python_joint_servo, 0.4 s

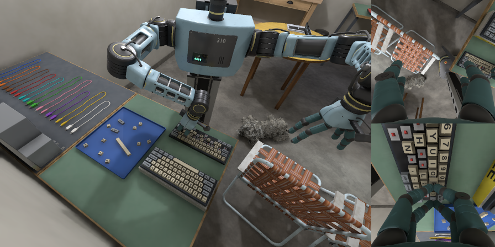R joints 93 19 -111 107 -88 84 -70, 355 -67 59, -10 -24 -97, 93 -38 0, 0, tips 19 -6 131, 19 8 131, -19 6 131, -19 -6 131. L joints 120 58 -105 87 -75 102 -62, 497 341 298, 0 0 -100, 0 -100 0, 112, tips 19 66 131, 19 -66 131, -19 -66 131, -19 66 131. Torso joints 705. Base. Camera 834 -35 688, -64 -4 -77, -13 99 6
right.servo_j([1.625, 0.330, -1.936, 1.874, -1.536, 1.470, -1.228])
right.gripper.move(0.000)
right.move_thumb(0.019, -0.006, 0.131)
right.move_index(0.019, 0.008, 0.131)
right.move_middle(-0.019, 0.006, 0.131)
right.move_ring(-0.019, -0.006, 0.131)
left.servo_j([2.101, 1.014, -1.839, 1.512, -1.307, 1.772, -1.083])
left.gripper.move(0.112)
left.move_thumb(0.019, 0.066, 0.131)
left.move_index(0.019, -0.066, 0.131)
left.move_middle(-0.019, -0.066, 0.131)
left.move_ring(-0.019, 0.066, 0.131)
torso.move(0.705)
base.move(0.000, 0.000, 0.000)

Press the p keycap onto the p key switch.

right.servo_j([1.617, 0.334, -1.949, 1.883, -1.554, 1.460, -1.236])
right.move_thumb(0.019, 0.003, 0.127)
right.move_index(0.019, -0.005, 0.125)
right.move_middle(-0.019, -0.005, 0.126)
right.move_ring(-0.019, 0.006, 0.126)
